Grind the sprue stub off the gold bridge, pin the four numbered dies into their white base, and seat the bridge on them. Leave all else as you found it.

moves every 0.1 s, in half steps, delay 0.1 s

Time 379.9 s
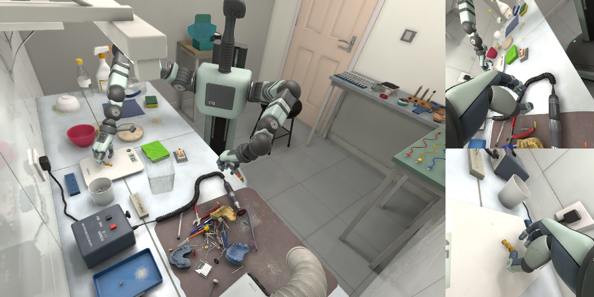C539 R399673428498599490475489404016t514518590i514558592m506536562r492533555e400589517 L522653410500600500588500452024t512479605i520442605m505442605r492466555e573591460

Rt500501500i500502500r500500501
R501500503
R501512503
R502526504
R503528502
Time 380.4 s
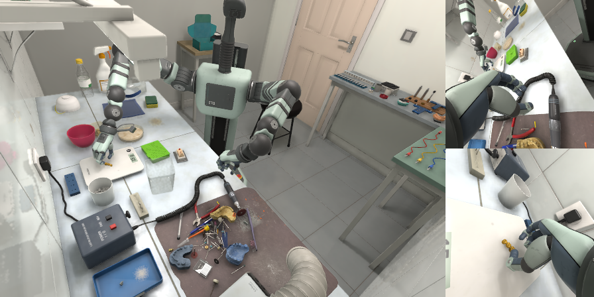C539 R399674428498599490475489404014t514520590i514558591m506536562r492534556e400590517 L522653410500600500588500452024t512479605i520442605m505442605r492466555e573591460

R502522501
R502510501
hold
hold
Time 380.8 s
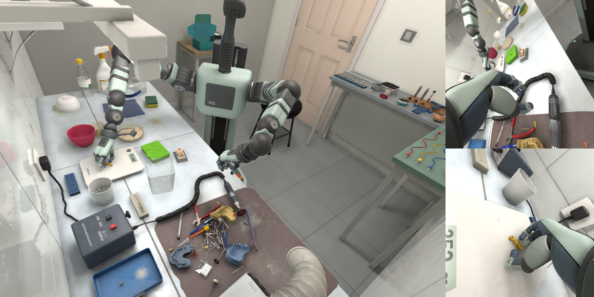C539 R399678428497599490475489404014t514521590i514558591m506536562r492534556e400592515 L522653410500600500588500452024t512479605i520442605m505442605r492466555e573591460

hold
R501504503t501503501i500497500
R500504500t501504501i500495500
hold
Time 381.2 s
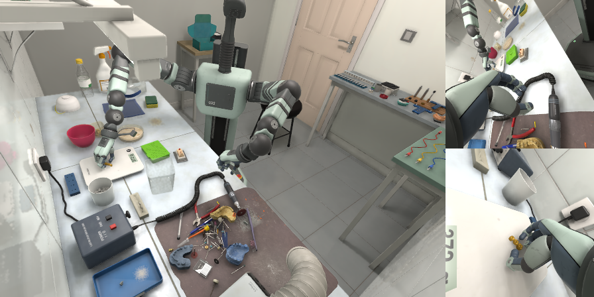C539 R399678428498599490475489404014t514521590i514558591m506536562r492534556e400592515 L522653410500600500588500452024t512479605i520442605m505442605r492466555e573591460

Ri501495500
R501504503t500502500i500495500
hold
Rt500502501i500495500
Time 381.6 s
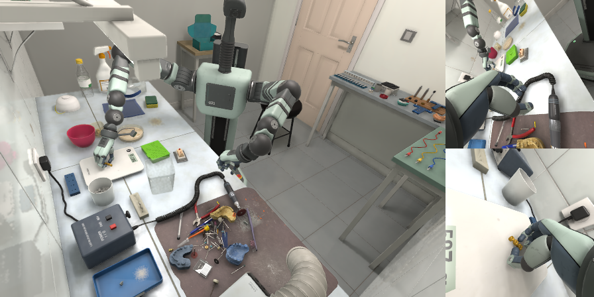C539 R399678428497599490475489404007t514525590i515552591m506536562r492534556e400592515 L522653410500600500588500452024t512479605i520442605m505442605r492466555e573591460

Rt500503501i500495500
Ri500495500
Rt500503501i500495500
Rt500499501i500499500
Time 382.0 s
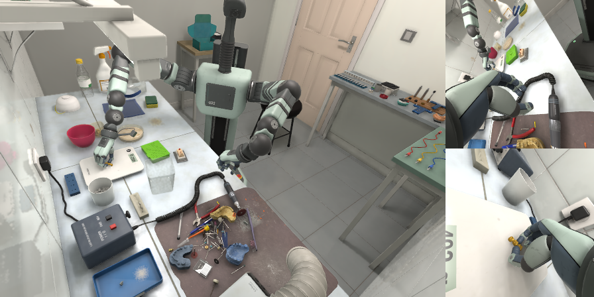C539 R399678428497599490475489404002t514527590i515546592m506536562r492534556e400592515 L522653410500600500588500452024t512479605i520442605m505442605r492466555e573591460

Rt501501499i501498498r500500499
Rt501504498i501496497m500500498r500500497
Rt501505498i501495497m500500497
R501500503i501494497
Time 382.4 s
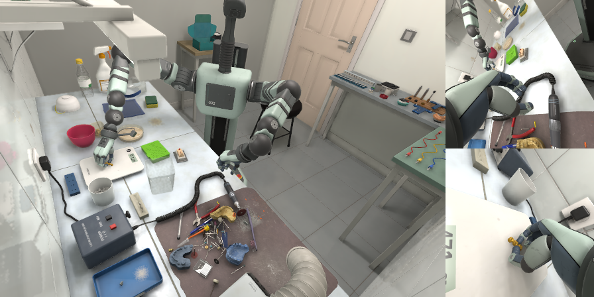C539 R399678428497599490475489404001t514527589i516545591m506536562r492534555e400592515 L522653410500600500588500452024t512479605i520442605m505442605r492466555e573591460

R502498501m500500497r500500498
R502494501m500500497r500500498
R501488503t501506498r500500498
R502484504t501504499i500497499m500500497r500500498
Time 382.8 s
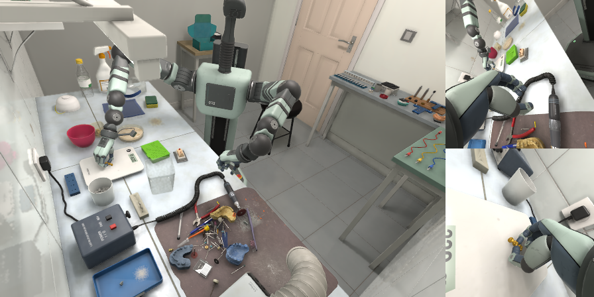C539 R399678428498599490475489404000t514527590i516544591m506536558r492534552e400592515 L522653410500600500588500452024t512479605i520442605m505442605r492466555e573591460

R502482504t501502500i500499500r500500498
Rm500501499r500501499
R502494501m500501501
Rt500503499e498506496
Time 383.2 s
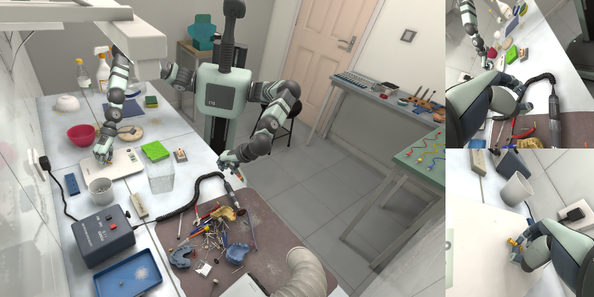C539 R399676429498599490475489404000t515528590i516544592m506537555r492534550e400590516 L522653410500600500588500452024t512479605i520442605m505442605r492466555e573591460

hold
hold
R508480506500506500500
R519460508501510498500i500498499
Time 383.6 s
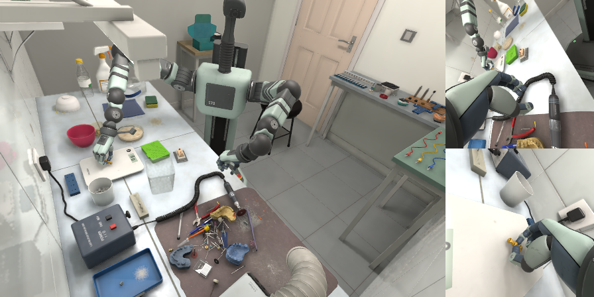C539 R399676428498599490475489404000t514528590i516544592m506537556r492535550e400591516 L522653410500600500588500452024t512479605i520442605m505442605r492466555e573591460

R540440516502518497500
R560434526502528494500
R577450533502534494500t501504498m500500499r500501499
R589474537503538492500i501497498
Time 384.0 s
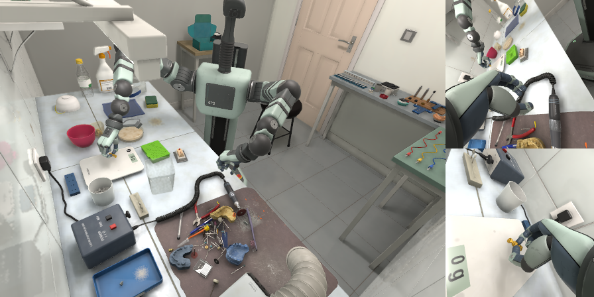C539 R406665431499600491462491408000t514528590i516544592m506537556r492535550e404583518 L522653410500600500588500452024t512479605i520442605m505442605r492466555e573591460

R595492541503538492500
R598498541504540491500t501505498i501496498m500500499r499500499
R600498542504540491500
R600498542504540491500m500500499
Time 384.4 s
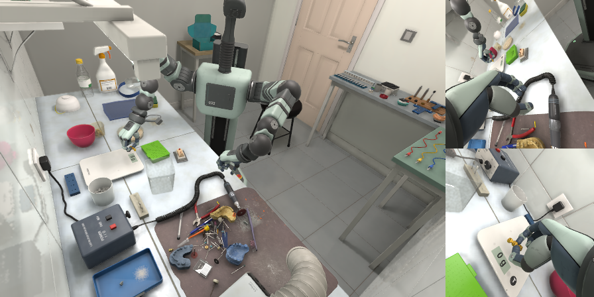C539 R422662438502600492442495419000t515528590i516544591m506537555r492536549e418573511 L522654410500600500588500452024t512479605i520442605m505442605r492466555e573591460

R599500544503540492500
R597500543501540491500e589484462
R597500543501540491500i500495498m500500499r500501499
R595504541502538489500t501506497
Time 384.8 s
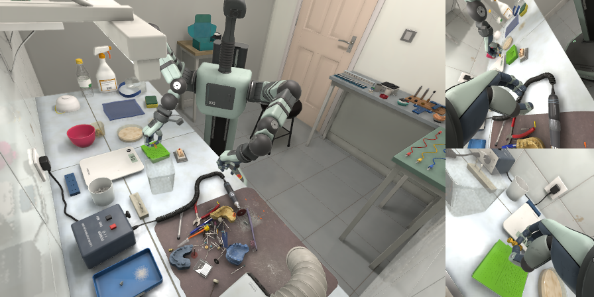C539 R446662448506600494419501441000t515529590i516544592m506537554r491535548e437567503 L523654410500600500588500452024t512479605i520442605m505442605r492466555e573591460

R588518538503534492500
R577532533503528492500
R553538525502518494500m500500499
R533534515
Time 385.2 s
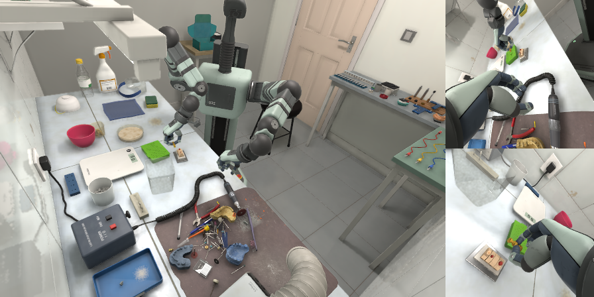C539 R464665455510599494408507462000t514528590i516544592m506537553r491536547e454567497 L523653410500600500588500452024t512479605i520442605m505442605r492466555e573591460

R513522509501504498500
R504508505500502500500r500500499
hold
R499498502
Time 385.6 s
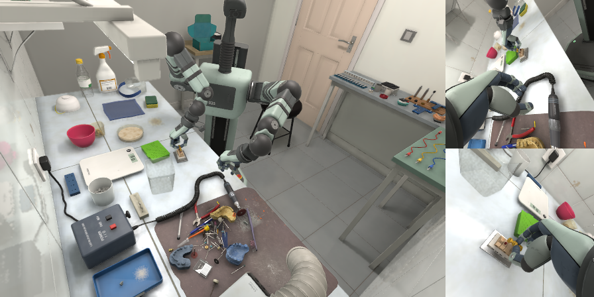C539 R469671457511599494406508467000t514528590i516544592m506537553r491536547e458569493 L523654410500600500588500452024t512479605i520442605m505442605r492466555e573591460

hold
hold
R497498501
R494500501
hold
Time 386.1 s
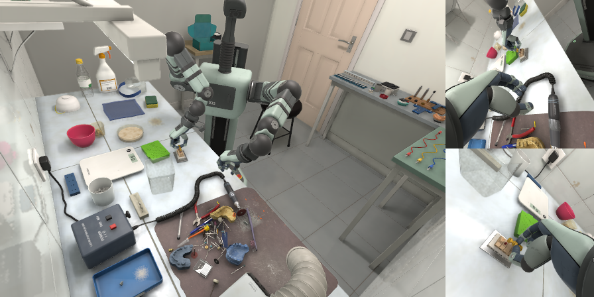C539 R468670457511599494406508466000t514528590i516544592m506537553r491536547e458569493 L523653410500600500588500452024t512479605i520442605m505442605r492466555e573591460

R499500502
hold
hold
R502502504497498498500
R504504505496496495500
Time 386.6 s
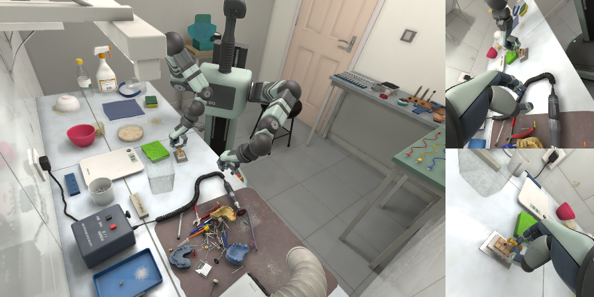C539 R468670457511599494406508466000t514528590i516544592m506537553r491536547e458569493 L523654410500600500588500452024t512479605i520442605m505442605r492466555e573591460

R502508504
R501510503497498498500
hold
R501502503
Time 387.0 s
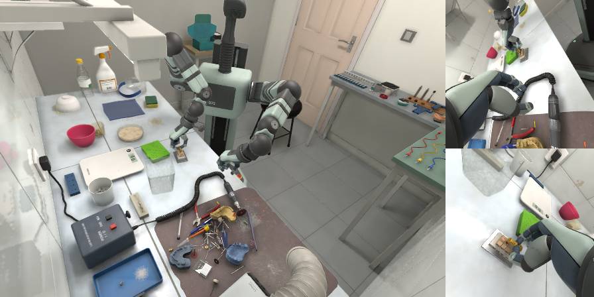C539 R469672457513599492407510464000t514528590i516544592m506537553r491536547e457570493 L523653410500600500588500452024t512479605i520442605m505442605r492466555e573591460

hold
hold
R499500502
R499502502499498502500
R499502502
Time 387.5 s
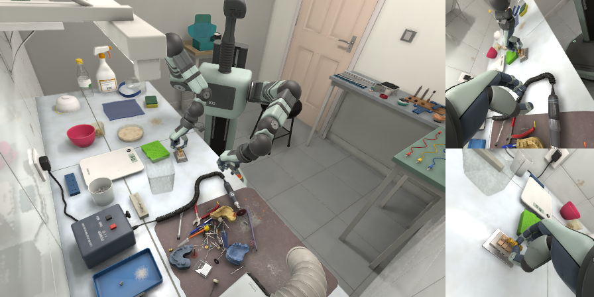C539 R469673457513599491407509464000t514528590i516544592m506537553r491536547e457570492 L523653410500600500588500452024t512479605i520442605m505442605r492466555e573591460

R498502503
R498504503
R499504502
R499504502
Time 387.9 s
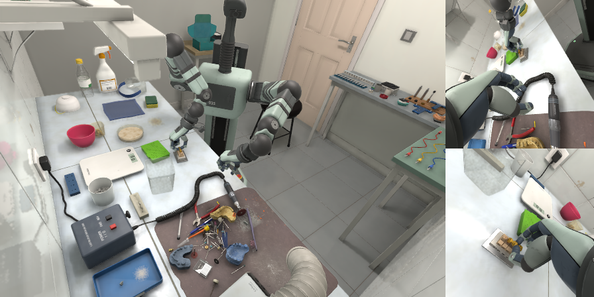C539 R469673457513599491407509463000t514528590i516544592m506537553r491536547e458571492 L523653410500600500588500452024t512479605i520442605m505442605r492466555e573591460

R499504502
R501504503
R499504502
hold
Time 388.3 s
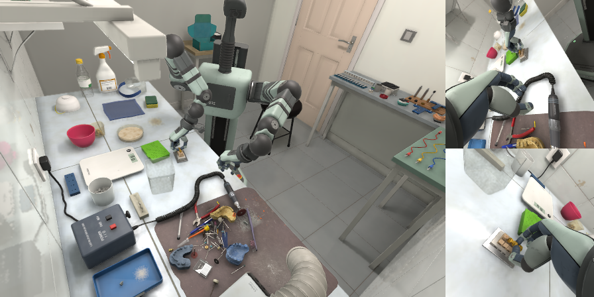C539 R469674457513599491407509463000t514528590i516544592m506537553r491536547e458571491 L523653410500600500588500452024t512479605i520442605m505442605r492466555e573591460

hold
Rt501505497i501497498
Rt500502499i500499499
R499500502t500499500i500501500
hold
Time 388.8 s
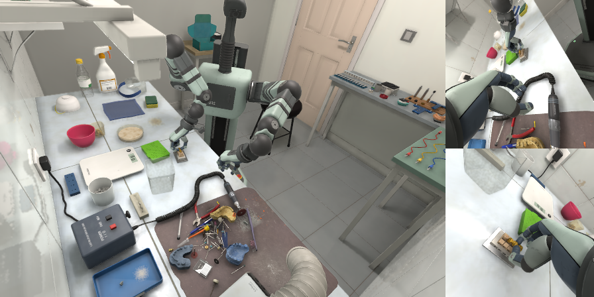C539 R469675457513599491407509463000t514528590i516544592m506537552r491536547e458571491 L523654410500600500588500452024t512479605i520442605m505442605r492466555e573591460

Rt500499500i500501500
Rt500498500i500501500
Rt500496500i499503500
Rt500493501i499507500m500499503r500499502
Rt500496501i499508500m500499506r501498505
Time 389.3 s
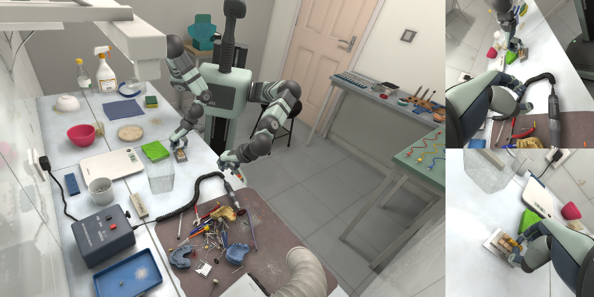C539 R468675457513599491407509463004t514526590i516546592m506537552r491536547e458571491 L523654410500600500588500452024t512479605i520442605m505442605r492466555e573591460

Rt500499500m499499507r501498506
Rt500503500r500498505
R501498503t500503500m500500504r500499504
R501494503502500501500t500503500m500500502r500500503
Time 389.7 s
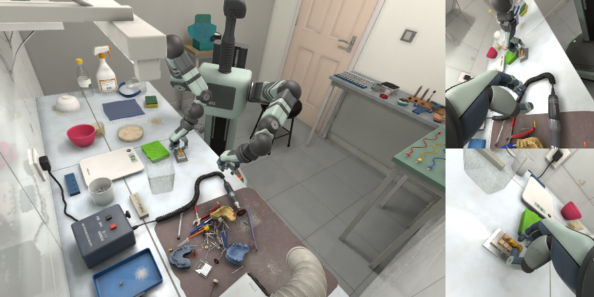C539 R468675457513599491407509463010t514523590i515554592m505536559r492534552e458571491 L523654410500600500588500452024t512479605i520442605m505442605r492466555e573591460

R502488501505500506500m500500502
R503486499508500513500
R504486498510500517500
R508488496510500514500
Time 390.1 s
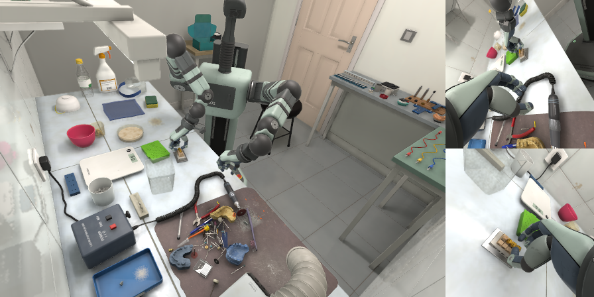C539 R469673457510599493407507463007t514525591i515554592m505536561r492534555e461571492 L523653410500600500588500452024t512479605i520442605m505442605r492466555e573591460

R507492497506500509500
R502498501i500499500
hold
hold
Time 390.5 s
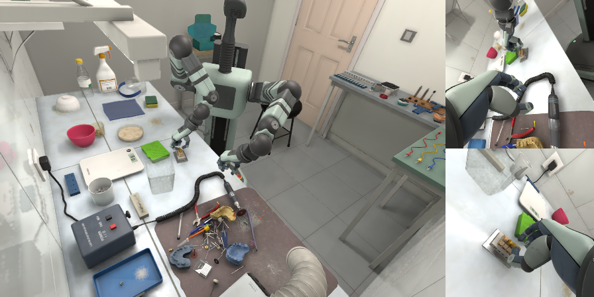C539 R470671456501600499407501464007t514525590i515554592m505536562r492534555e466571492 L523654410500600500588500452024t512479605i520442605m505442605r492466555e573591460

hold
hold
R499498502502500501500t500502500i500496500
Rt500504500i500495500
R499500502501500503500i501495500
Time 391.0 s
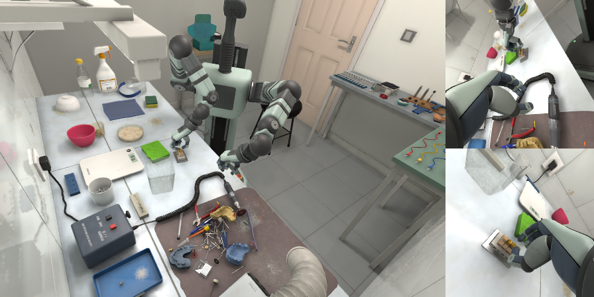C539 R469671456501600499407501464006t514526590i515553592m505536562r492534555e466571492 L523654410500600500588500452024t512479605i520442605m505442605r492466555e573591460

R499502502i501494500
R499504502t500502500i501494500
R499506502t500502500i500495499
R501508503t500503500i500496499
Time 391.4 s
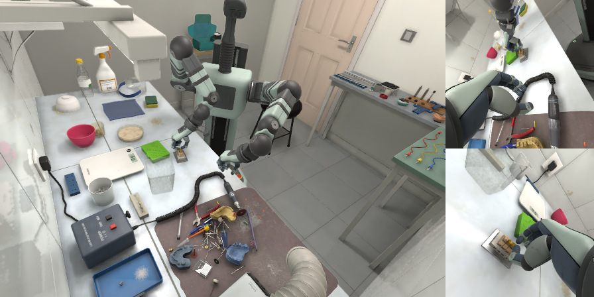C539 R469672456500600500407500464000t514530591i516546592m505536562r492534555e467572491 L523654410500600500588500452024t512479605i520442605m505442605r492466555e573591460

R501510503t500504500i500499500
R501514503t500504500
R501518503t500504500
Ri500499500
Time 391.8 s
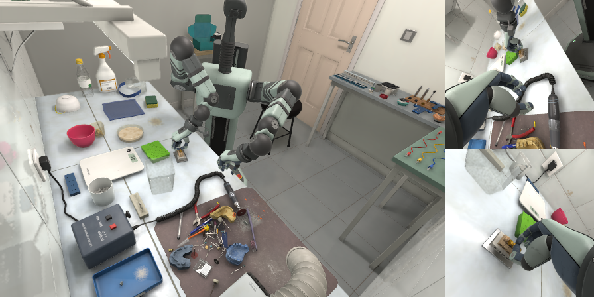C539 R469673456499600499407499464000t514531590i516545592m505536562r492534555e467572491 L523653410500600500588500452024t512479605i520442605m505442605r492466555e573591460

Ri500500501
hold
hold
R498506503i500500501
R498494503t501501501
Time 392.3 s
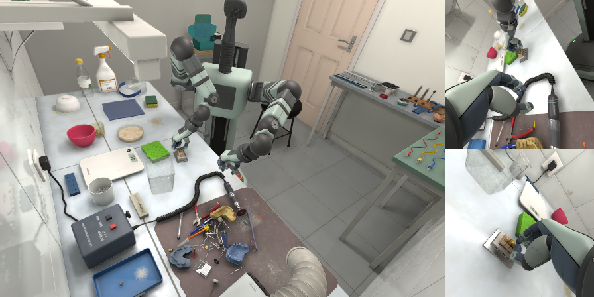C539 R470673456499600499407499464000t514532590i516546592m505536562r492534555e467573490 L523654410500600500588500452024t512479605i520442605m505442605r492466555e573591460

R498480503t501502499i500496498
R498468503t501503498i501494497m500500499r500500499e486486513
R501466503t501504498i501494497m500500498r500500498
R501472503t501504498m500500498
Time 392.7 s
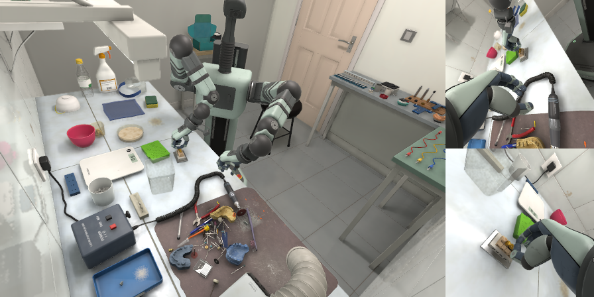C539 R469669456500600500407500464000t515534590i516544591m505536562r492534555e466570493 L523654409500600500588500452024t512479605i520442605m505442605r492466555e573591460

R499484502t501505498i501495498m500500498r500500498
R499494502i501495497m500500498r500500498
Rt501506497i501494497
Rt501505497i501495497m500500497r500500498
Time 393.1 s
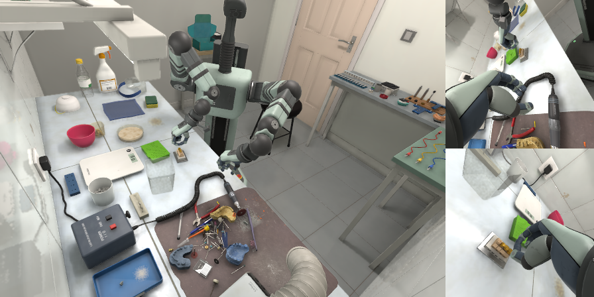C539 R469666456500600500407500464000t515534590i516543591m505536559r492534552e465569495 L523653410500600500588500452024t512479605i520442605m505442605r492466555e573591460

Rt500501500i500499500r500500498
Rr500501498
Rm500501499
R501500503t500501499m500501500r500501500
Rr500500501
Rm500500501
hold
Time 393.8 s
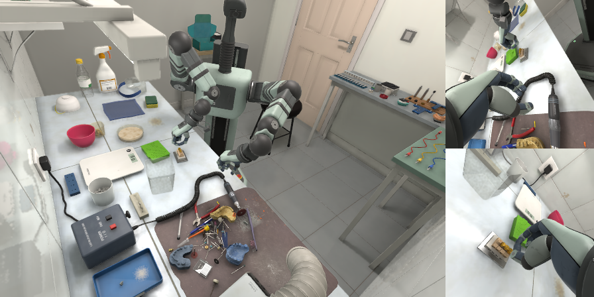C539 R470666456500600500407500464000t514533590i516543591m505537556r492535550e465569495 L523653410500600500588500452024t512479605i520442605m505442605r492466555e573591460

Rt500502499
R501492506t500499501i500501501m500500501
R502482511t499488507i498514507m500500502r500499502
R505472518t498475510i497526509m500500504r500499504
R507466522t498470509i497530508m500500504r500499504
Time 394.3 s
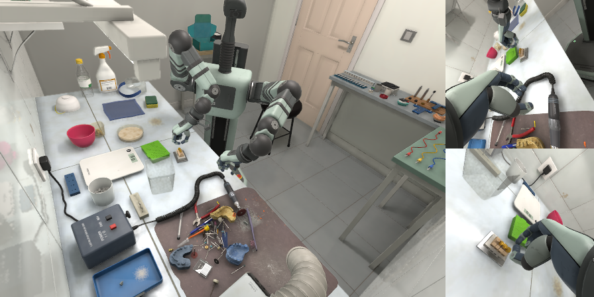C539 R470664458500600500407500464003t514528594i515550596m505537558r492534552e465568496 L523654410500600500588500452024t512479605i520442605m505442605r492466555e573591460

R510462521t499477505i498523504m500500504r500500503
R508462520
R508462520i500505500
R507462522t499498500
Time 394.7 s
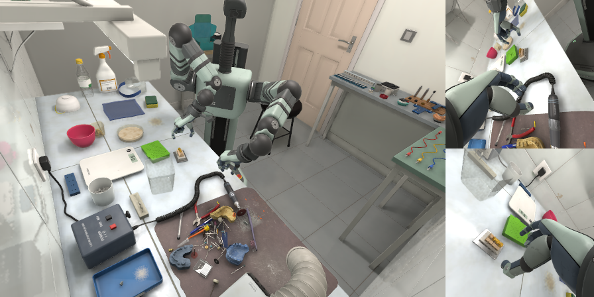C539 R472656462500600500407500463043t513501601i512577602m505536562r492534555e464563502 L523653410500600500588500452024t512479605i520442605m505442605r492466555e573591460

R508464520t500499500
R506468519t499499500
R505478513t501500500
hold
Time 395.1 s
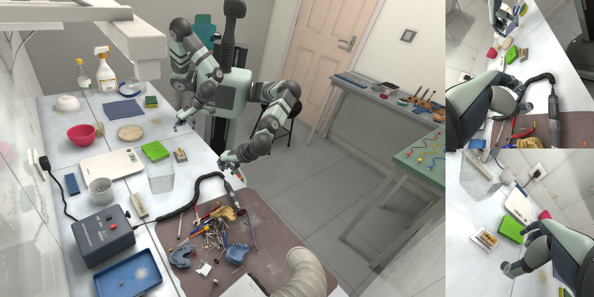C539 R474649465500600500407500463045t512500601i512578602m505537562r492534555e463559508 L523653410500600500588500452024t512479605i520442605m505442605r492466555e573591460

R501498503
hold
hold
hold
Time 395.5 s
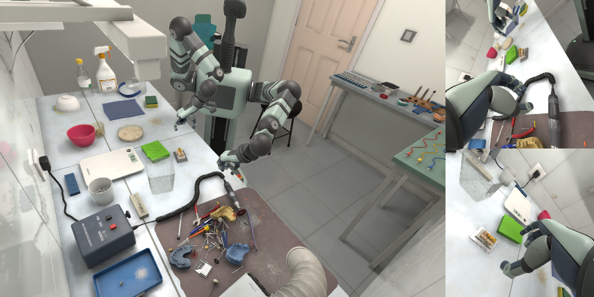C539 R474648466500600500407500463044t513501601i512578602m505537562r492534555e463559509 L523654410500600500588500452024t512479605i520442605m505442605r492466555e573591460

hold
hold
hold
hold
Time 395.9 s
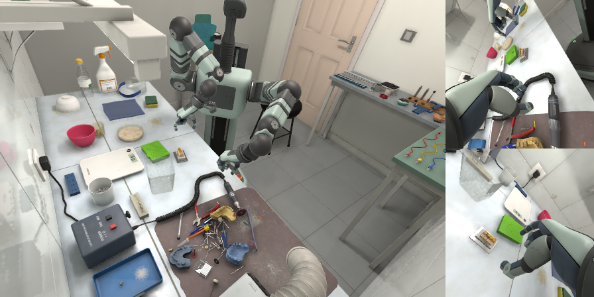C539 R474648466500600500407500463044t513501601i512578602m505537562r492534555e463559509 L523654410500600500588500452024t512479605i520442605m505442605r492466555e573591460

done
